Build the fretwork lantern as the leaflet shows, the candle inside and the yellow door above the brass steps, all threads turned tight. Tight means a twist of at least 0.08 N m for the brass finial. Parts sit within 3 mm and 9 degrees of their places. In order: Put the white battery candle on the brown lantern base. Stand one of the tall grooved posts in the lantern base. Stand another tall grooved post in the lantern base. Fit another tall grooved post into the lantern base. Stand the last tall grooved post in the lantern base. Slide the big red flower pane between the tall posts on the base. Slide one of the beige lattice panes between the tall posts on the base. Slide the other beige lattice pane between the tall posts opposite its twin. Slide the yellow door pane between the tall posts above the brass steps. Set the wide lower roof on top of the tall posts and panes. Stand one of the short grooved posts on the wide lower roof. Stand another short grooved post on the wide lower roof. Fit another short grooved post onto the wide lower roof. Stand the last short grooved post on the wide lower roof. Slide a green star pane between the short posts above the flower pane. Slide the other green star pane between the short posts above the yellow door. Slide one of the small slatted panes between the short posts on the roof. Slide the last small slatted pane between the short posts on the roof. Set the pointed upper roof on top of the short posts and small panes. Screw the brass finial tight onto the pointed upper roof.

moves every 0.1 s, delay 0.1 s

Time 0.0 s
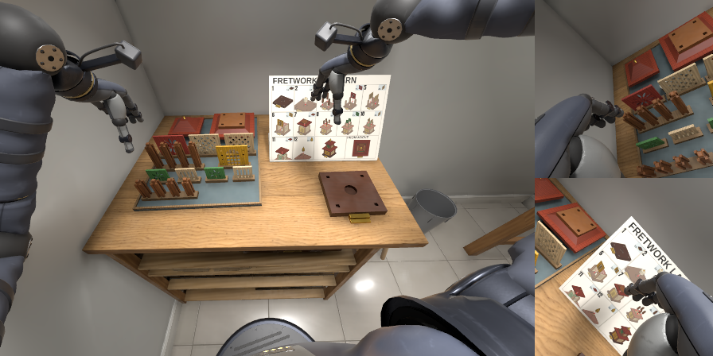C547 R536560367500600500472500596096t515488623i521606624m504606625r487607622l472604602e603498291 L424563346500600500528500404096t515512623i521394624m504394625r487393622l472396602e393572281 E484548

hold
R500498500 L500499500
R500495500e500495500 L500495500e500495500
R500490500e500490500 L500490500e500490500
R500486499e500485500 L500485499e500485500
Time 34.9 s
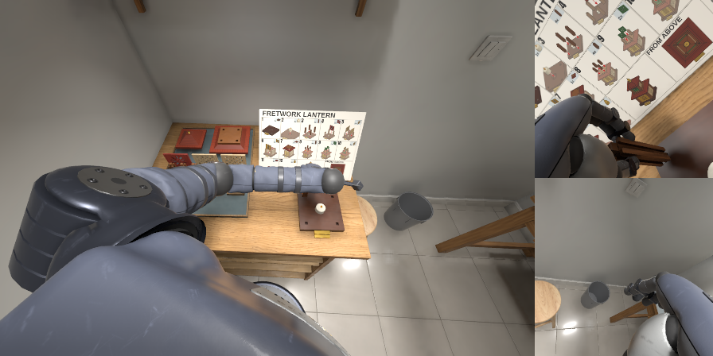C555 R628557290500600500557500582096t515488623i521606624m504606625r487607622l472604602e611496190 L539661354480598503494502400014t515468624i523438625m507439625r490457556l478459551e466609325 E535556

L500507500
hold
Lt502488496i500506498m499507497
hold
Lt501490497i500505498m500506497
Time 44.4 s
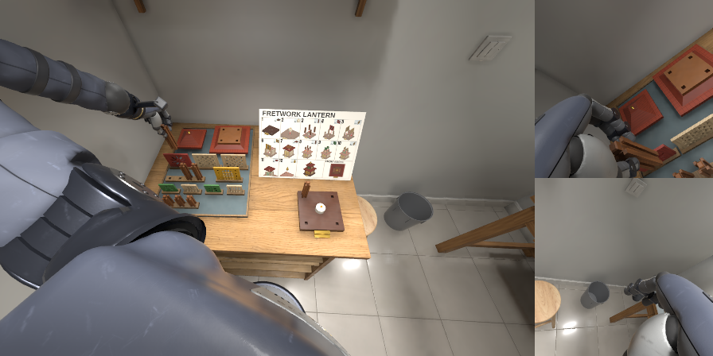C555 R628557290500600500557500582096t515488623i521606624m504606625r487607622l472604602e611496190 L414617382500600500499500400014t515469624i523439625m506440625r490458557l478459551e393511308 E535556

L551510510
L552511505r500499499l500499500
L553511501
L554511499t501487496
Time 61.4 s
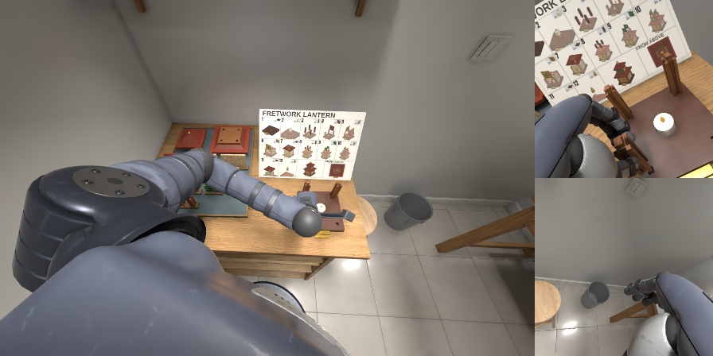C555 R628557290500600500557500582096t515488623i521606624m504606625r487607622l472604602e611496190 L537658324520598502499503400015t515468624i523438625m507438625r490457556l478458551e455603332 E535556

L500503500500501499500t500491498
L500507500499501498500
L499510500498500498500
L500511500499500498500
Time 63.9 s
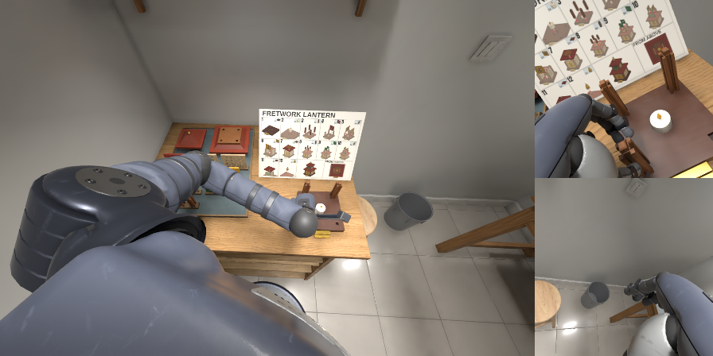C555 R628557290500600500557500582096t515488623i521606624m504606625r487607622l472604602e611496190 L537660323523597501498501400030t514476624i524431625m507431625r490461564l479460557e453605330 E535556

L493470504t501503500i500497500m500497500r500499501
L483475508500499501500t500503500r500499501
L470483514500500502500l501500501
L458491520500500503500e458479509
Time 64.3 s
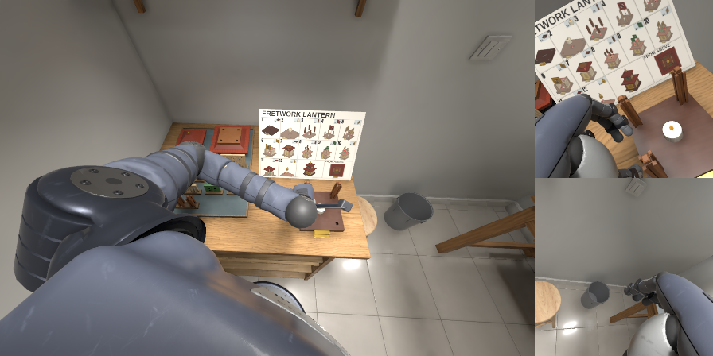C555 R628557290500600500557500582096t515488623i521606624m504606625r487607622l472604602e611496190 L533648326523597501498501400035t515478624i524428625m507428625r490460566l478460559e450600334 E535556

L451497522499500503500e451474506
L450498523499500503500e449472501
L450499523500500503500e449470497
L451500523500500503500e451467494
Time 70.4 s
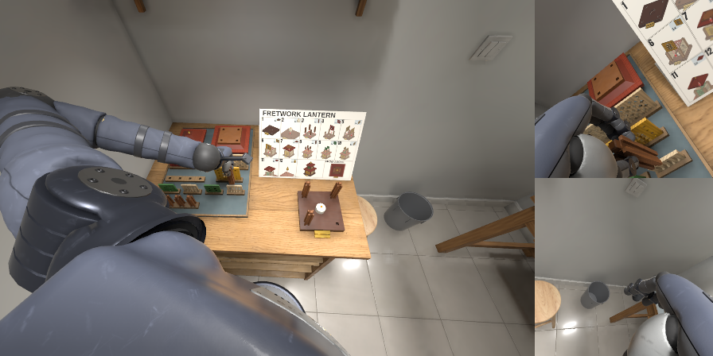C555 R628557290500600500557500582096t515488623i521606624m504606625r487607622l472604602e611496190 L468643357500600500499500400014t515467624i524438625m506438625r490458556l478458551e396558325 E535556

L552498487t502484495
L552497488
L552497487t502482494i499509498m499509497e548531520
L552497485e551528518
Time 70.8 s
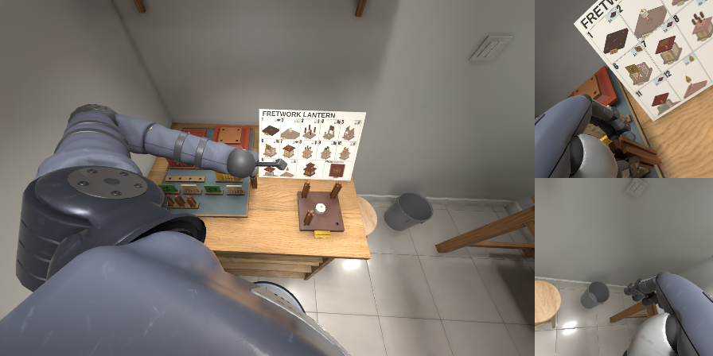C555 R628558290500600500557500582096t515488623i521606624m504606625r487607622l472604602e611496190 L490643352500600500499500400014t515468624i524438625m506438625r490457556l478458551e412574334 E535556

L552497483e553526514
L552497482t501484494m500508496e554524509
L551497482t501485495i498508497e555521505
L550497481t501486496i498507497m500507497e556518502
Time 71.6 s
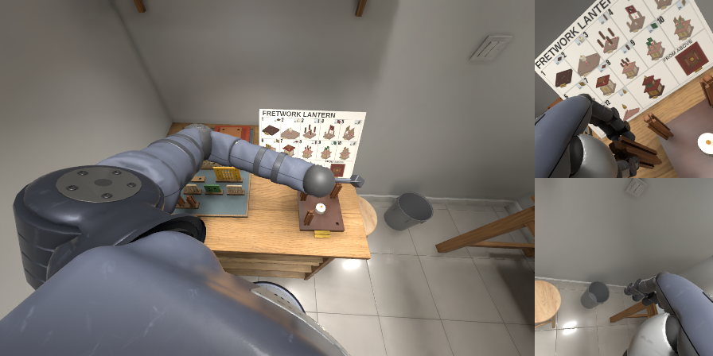C555 R628557290500600500557500582096t515488623i521606624m504606625r487607622l472604602e611496190 L535640337500600499499499400014t515468624i523438625m506438625r490457556l478458551e459592340 E535556

L549503479501501499500e551506485
L547510479e547507481
L544518481t501486495i499507497e543507478
L535529485
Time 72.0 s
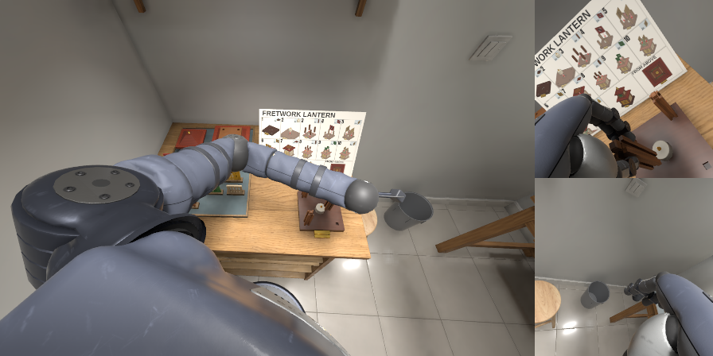C555 R628557290500600500557500582096t515488623i521606624m504606625r487607622l472604602e611496190 L556641328500600500498500400014t515467624i523438625m506438625r490457556l478458551e481595334 E535556

L525535489
L513532494t501485495
L505524498t502482494i499509497m499509496
L500512500t502481493
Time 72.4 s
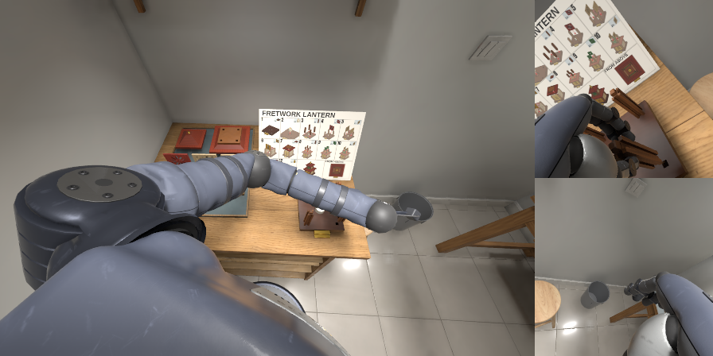C555 R628557290500600500557500582096t515488623i521606624m504606625r487607622l472604602e611496190 L567655323500600500498500400014t515467624i523438625m506438625r490457556l478458551e491599325 E535556

L499504500
Lm500509496
L500500500i499510497
hold
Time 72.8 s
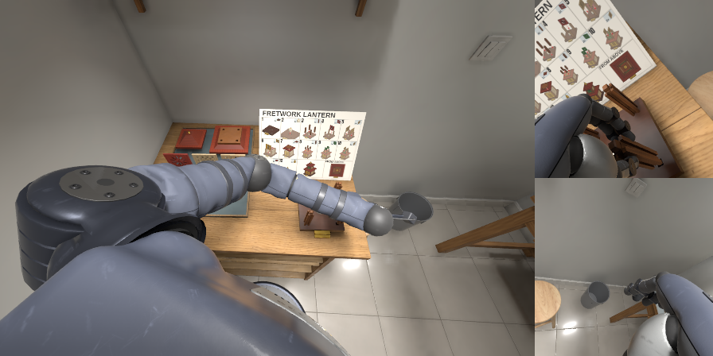C555 R628557290500600500557500582096t515488623i521606624m504606625r487607622l472604602e611496190 L568658323500600500498500400014t515467623i523438625m506438625r490457556l478458551e491600324 E535556

L500503500500500501500
L500507500499501502500
L500509500t501483494i498509497
L500509500
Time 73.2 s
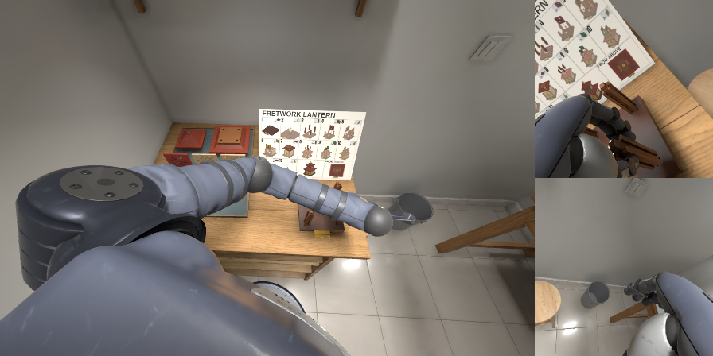C555 R628557290500600500557500582096t515488623i521606624m504606625r487607622l472604602e611496190 L568660323499600499497499400014t515467623i524438625m506438625r490457556l478458551e492601323 E535556

L500509500
L500508500
L500505500
hold
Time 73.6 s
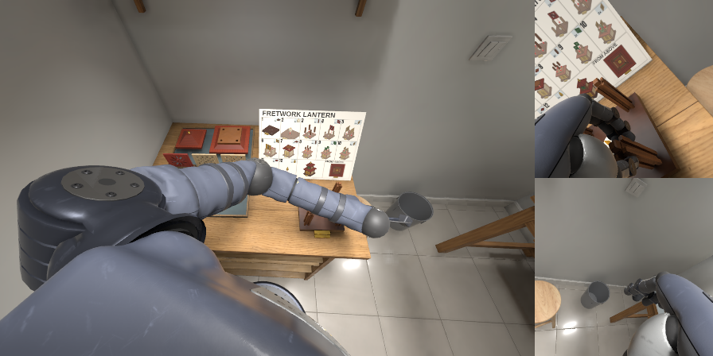C555 R628557290500600500557500582096t515488623i521606624m504606625r487607622l472604602e611496190 L568663323499600499497499400014t515467623i523438625m506438625r490457556l478458551e492602322 E535556

hold
Lt501488496i499506498m500507497
Lt500496499i500502499m500502499
Lt500501500i500499500m500499500
Lt500502500i500498500m500498500
Lt500503500i500497500m500497500
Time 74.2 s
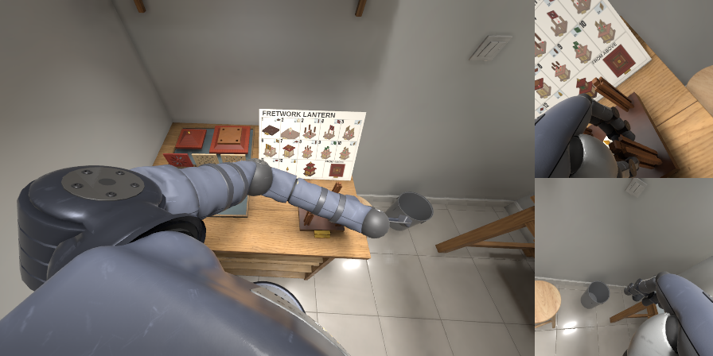C555 R628557290500600500557500582096t515488623i521606624m504606625r487607622l472604602e611496190 L568664323499600499497499400016t515469624i523437625m506437625r490457556l478458551e492602322 E535556

Lt500503500i500496500m500496500
Lt500505500i500496500m500495500r500500503l500502504
Li500497500r500501504l500501503
Lr500502507l501502505
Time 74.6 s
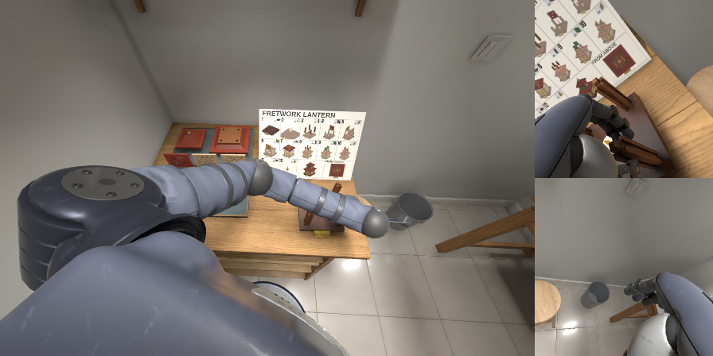C555 R628557290500600500557500582096t515488623i521606624m504606625r487607622l472604602e611496190 L568664323499600499497499400025t515473624i523433625m506433625r490457557l478459552e492602322 E535556

Lr500501504l500500503
L500498500i500499500r499499503l500500503
L500490500r500500502l500500502e502494505
L500479500r500500502
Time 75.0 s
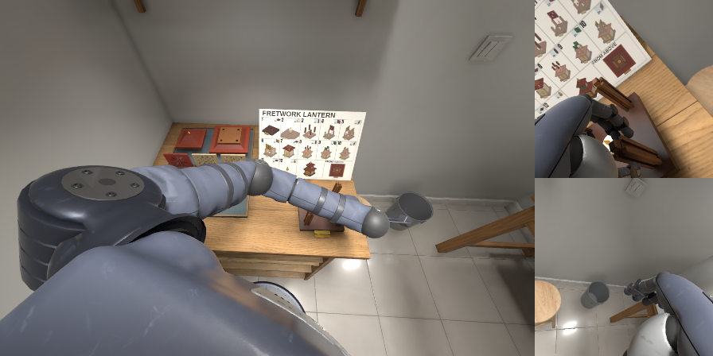C555 R628557290500600500557500582096t515488623i521606624m504606625r487607622l472604602e611496190 L568663323499600499497499400029t515475624i523431625m506431625r490459563l478460557e492602322 E535556

L500471500l501500501
L498468501t500498500i500503500m500504500r500501502l501501502
L490472504t500497500
L480478509t500501500i500499500m500499500
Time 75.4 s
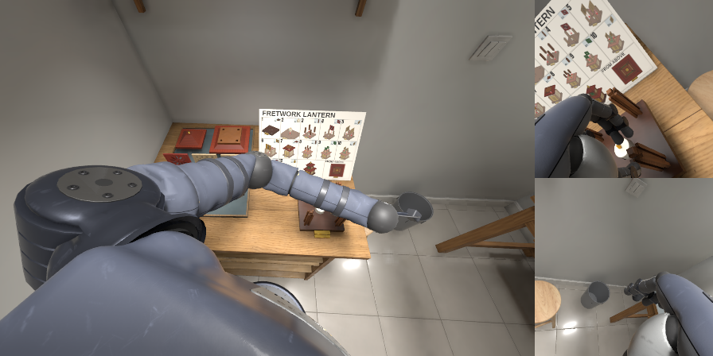C555 R628557290500600500557500582096t515488623i521606624m504606625r487607622l472604602e611496190 L568652323499600499497499400028t515475624i523431625m506432625r490459565l479461559e492598326 E535556

L466487515t501494499i500502500m500502499r500500499l500500499e470494520
L455494519500499500500t500499500m500501500r499500500l500499500e459495522
L450499521t501496500i500502500m500503500r500500499e452496519
L449501521t501488497i499506498m500507498r500500498l500499498e449496516
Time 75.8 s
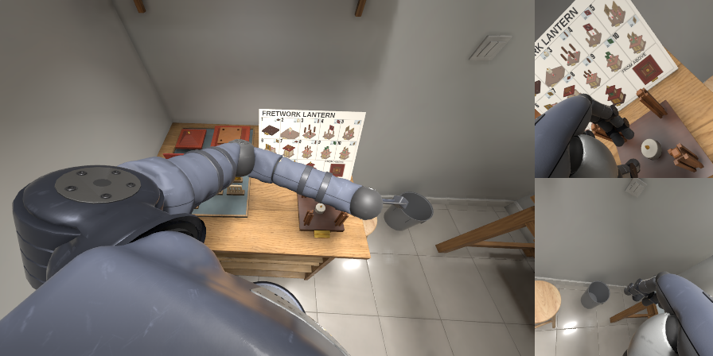C555 R628557290500600500557500582096t515488623i521606624m504606625r487607622l472604602e611496190 L554646328499600500498500400021t515471623i523434625m506435625r490460565l479461559e479596334 E535556

L449502521t500500501i500501500m500501500r500500501l500501500e448493513
L449502521500499501500t500495499i500504500m500502499r500500499l500500499e447491510
L450501521t499507502i501497501m500496501r500500501l500500501e447487507
L450502521500499500500m500497501r500500501e447485504
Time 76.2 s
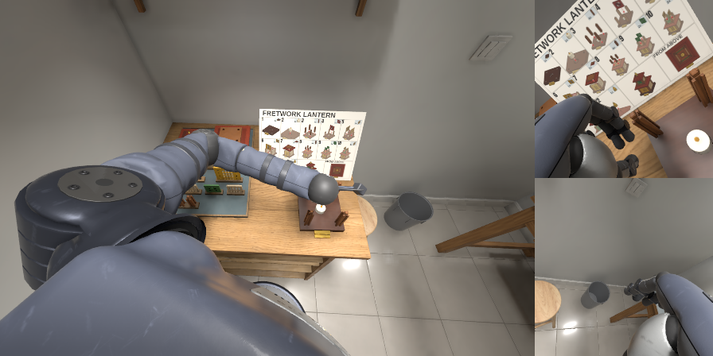C555 R628557290500600500557500582096t515488623i521606624m504606625r487607622l472604602e611496190 L533646337499600500499500400014t516466623i523437625m506438624r490460565l478461559e457593339 E535556

L449502521e446482501
L449501521500499500500e447479498
L450501521
L450502521
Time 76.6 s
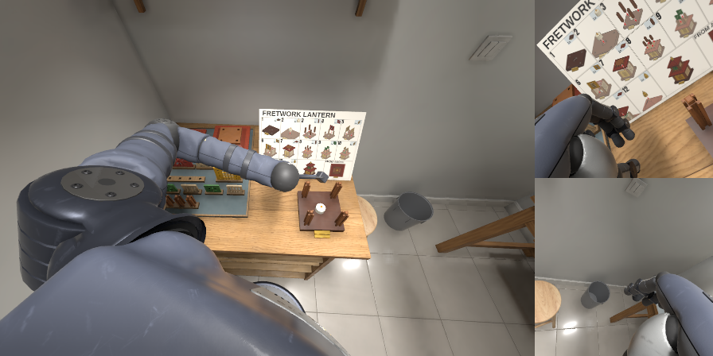C555 R628557290500600500557500582096t515488623i521606624m504606625r487607622l472604602e611496190 L511647347499600500500500400021t515471624i524435625m506435625r490460566l478461559e433585340 E535556

L450501521500499500500
L450501521
L449501521
L449501522500499500500
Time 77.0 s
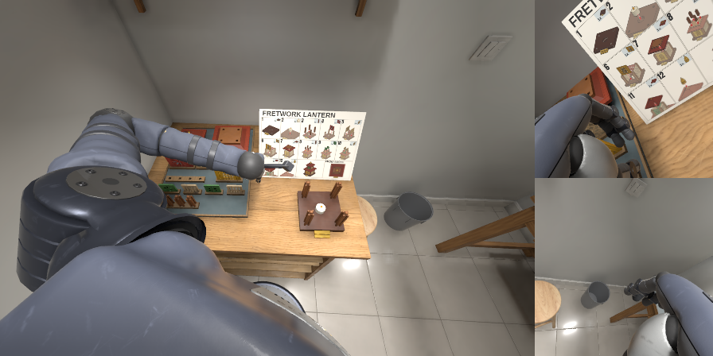C555 R628557290500600500557500582096t515488623i521606624m504606625r487607622l472604602e611496190 L489648356499600500501500400021t515471624i524435625m506435625r490460566l478461559e413574335 E535556

L450501522
L450502521
L450501521
L449501521500499500500
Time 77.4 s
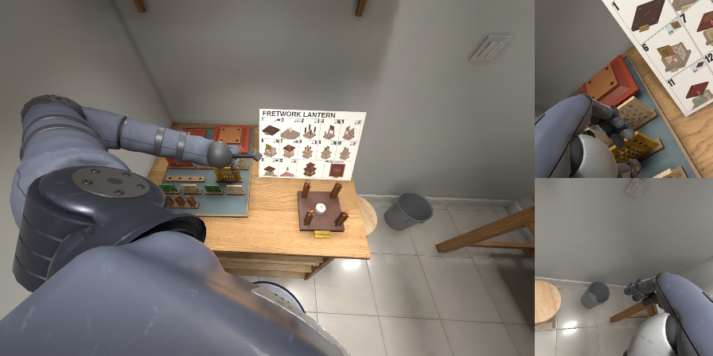C555 R628557290500600500557500582096t515488623i521606624m504606625r487607622l472604602e611496190 L467648365499600500502500400021t515471624i524435625m506435625r490460566l478461559e398561327 E535556

L449501521
L449502521500499500500
L450501521
L450501521500499500500
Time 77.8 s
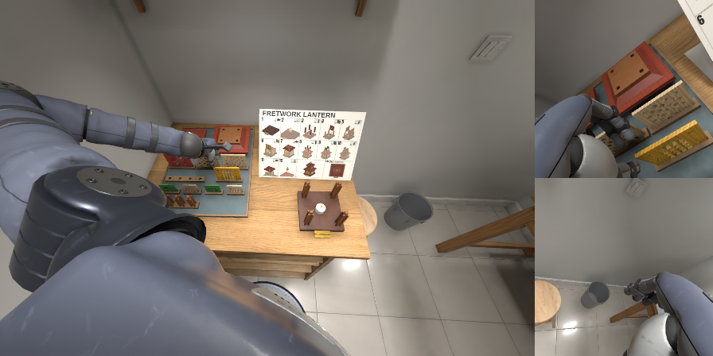C555 R628557290500600500557500582096t515488623i521606624m504606625r487607622l472604602e611496190 L445649374500600499503499400021t515471624i524435625m506435625r490460566l478461559e391550320 E535556

L450501521
L450501521501499500500
L450502521
L450502521500499500500
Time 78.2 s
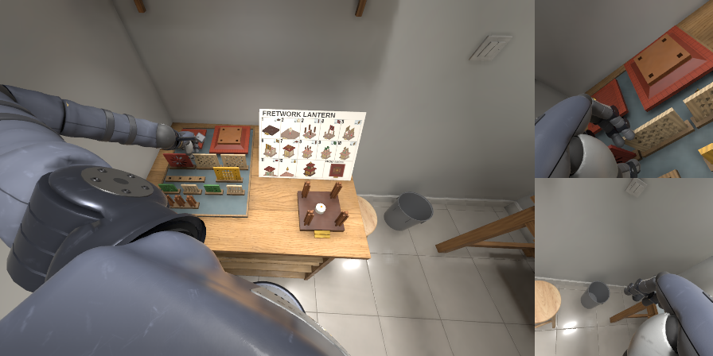C555 R628557290500600500557500582096t515488623i521606624m504606625r487607622l472604602e611496190 L424649383500600500504500400021t515471624i524435625m506435625r490460566l478461559e388544316 E535556

L452506520
L458510518
L472514512
L484515507
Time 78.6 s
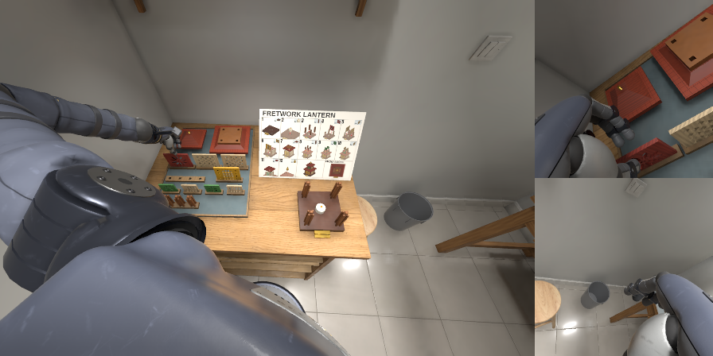C555 R628557290500600500557500582096t515488623i521606624m504606625r487607622l472604602e611496190 L404652392500600500504500400021t515471624i524435625m506435625r490460566l478461559e389545316 E535556

L494510503
L499503501
hold
hold
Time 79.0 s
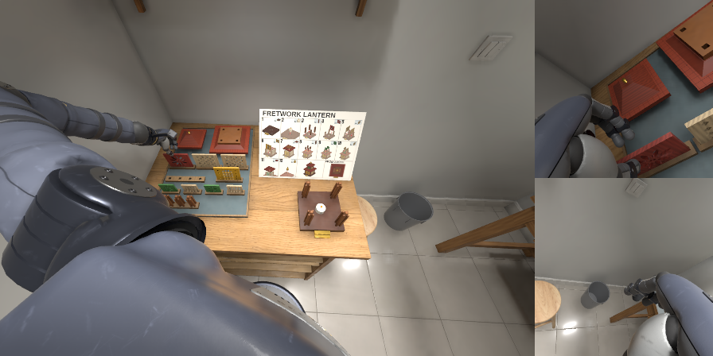C555 R628557290500600500557500582096t515488623i521606624m504606625r487607622l472604602e611496190 L399656393500600500504500400021t515471624i524435625m506435625r490460566l478461559e390548318 E535556

L500509500
L500517501
L501520501
L501517501
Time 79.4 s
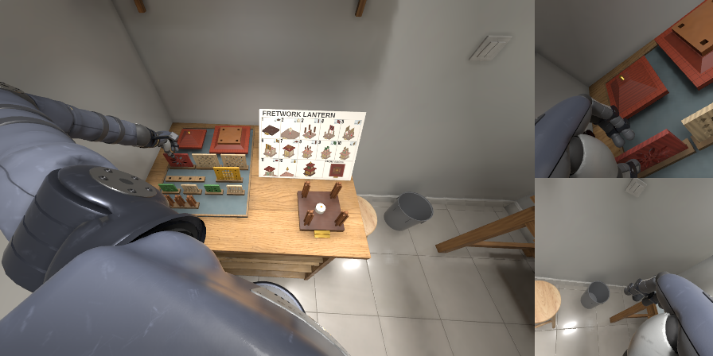C555 R628557290500600500557500582096t515488623i521606624m504606625r487607622l472604602e611496190 L399660394500600500505500400021t515471624i524435625m506435625r490460566l478461559e390551319 E535556

L500510500
L500503500
hold
Lt500495500i500503500m500504500
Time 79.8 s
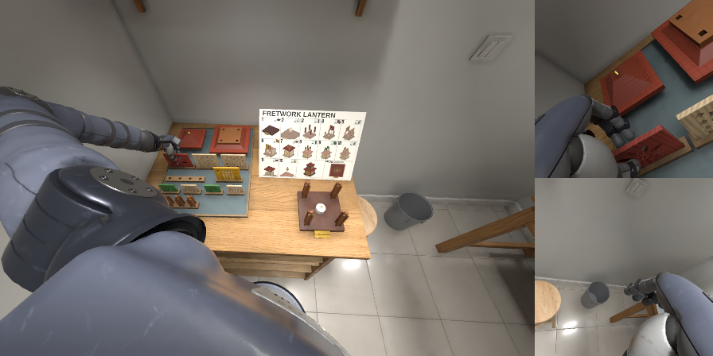C555 R628557290500600500557500582096t515488623i521606624m504606625r487607622l472604602e611496190 L399665394500600500505500400021t515471624i524435625m506435625r490460566l478461559e392554320 E535556

Lt500494500i500504500
Li500504500m500505500
Lt500495500i500504500m500505500
Lt500496500i500504500m500505500
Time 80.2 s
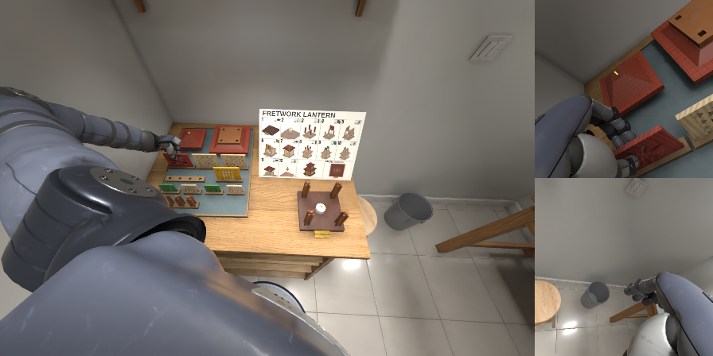C555 R628557290500600500557500582096t515488623i521606624m504606625r487607622l472604602e611496190 L400665394500600500505500400012t515466624i524438625m506439625r490460566l478461559e392554321 E535556

Lt500496500i500504500m500505500
Lt500496500i500504500m500505500
Lt500500499i500505500m500500499
Lt500500499i500505500m500499499
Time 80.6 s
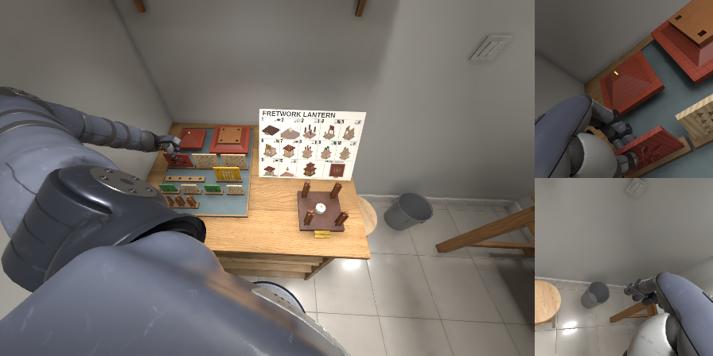C555 R628557290500600500557500582096t515488623i521606624m504606625r487607622l472604602e611496190 L400665394500600500505500400004t515463625i524443625m506444626r490460566l478461559e392554321 E535556

Li500505500
Lt501493498i499501499m500503499
Lt501487496i498502498m500506498r500500497l501500498
L500499499t502483494i498505497m499508497
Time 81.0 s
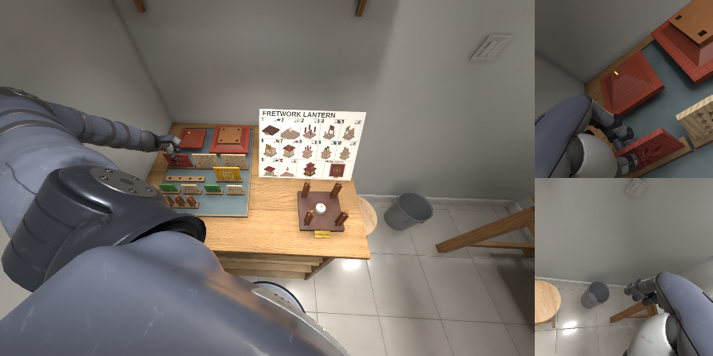C555 R628557290500600500557500582096t515488623i521606624m504606625r487607622l472604602e611496190 L400665394500600500505500400004t515464624i524446626m506444625r490460566l478461559e392554321 E535556

L500493499t502485495r500500497l501500497
L500485500r500500497
L500475500t502487496r500500497l501500498
L500467500r500500497l500500498
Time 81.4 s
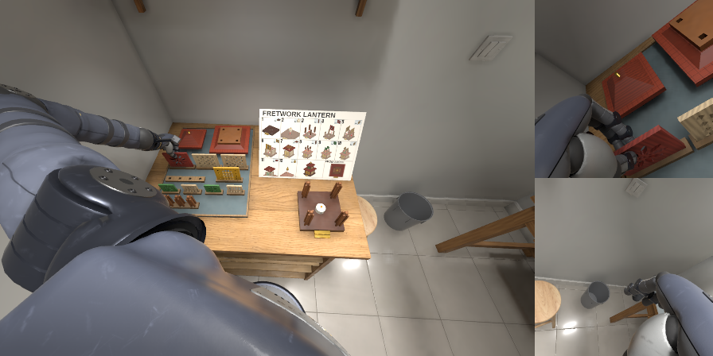C555 R628557290500600500557500582096t515488623i521606624m504606625r487607622l472604602e611496190 L400662394500600500505500400001t515461624i524445625m506445625r490460562l479461556e391552320 E535556

L502457499e490472485
L504450498i498507497r500499497l500500498e490468481
L506446497
L509447496r500499498l500499498
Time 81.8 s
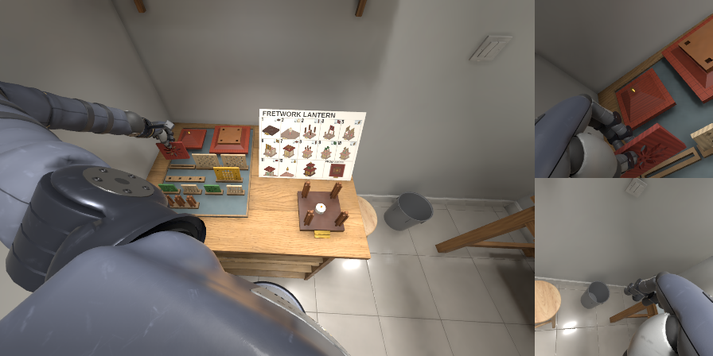C555 R628557290500600500557500582096t515488623i521606624m504606625r487607622l472604602e611496190 L400644394500600500505500400001t515461624i524445625m506445625r490460559l479460554e387541314 E535556

L516449495
L523453494
L532461492t501487496r499499499l500499499
L540471489
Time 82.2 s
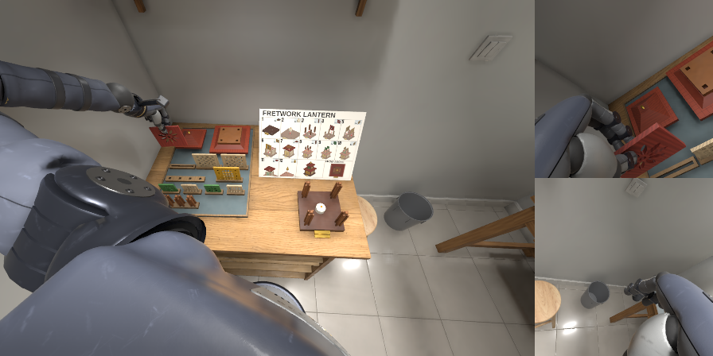C555 R628557290500600500557500582096t515488623i521606624m504606625r487607622l472604602e611496190 L407622392500600500505500400001t515461624i523445625m506445625r490459557l478459552e386527306 E535556

L547485487
L551497486r500498499
L552504486
L552506486
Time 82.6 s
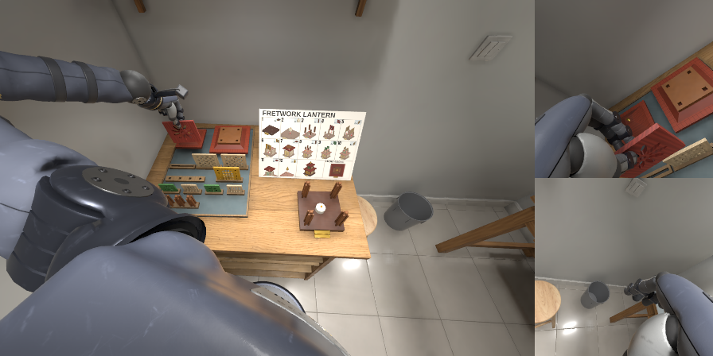C555 R628557290500600500557500582096t515488623i521606624m504606625r487607622l472604602e611496190 L426614386499600500505500400001t515461624i523445625m506445625r490458556l478459551e385527305 E535556

L552506486
L553505486
L553505486
L552505486
